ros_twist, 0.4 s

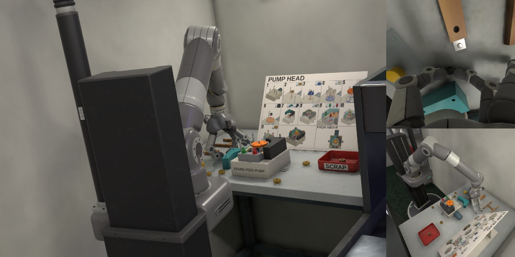R 677 174 11, 0 0 -100, 86 -51 0, 14, tips 0 -20 158, 30 125 157, 0 17 160, -30 125 157. Camera -987 -661 597, 84 48 -24, 46 -87 -16

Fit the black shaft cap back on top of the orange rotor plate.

twist: {linear: {x: 0.000, y: 0.000, z: 0.000}, angular: {x: 0.00, y: 0.00, z: 0.00}}
gripper: {position: 0.000}
thumb: {thumb_x: 0.000, thumb_y: 0.000, thumb_z: -0.004}
index: {index_x: 0.000, index_y: -0.006, index_z: 0.006}
middle: {middle_x: 0.000, middle_y: -0.008, middle_z: -0.006}
ring: {ring_x: 0.000, ring_y: -0.004, ring_z: 0.005}
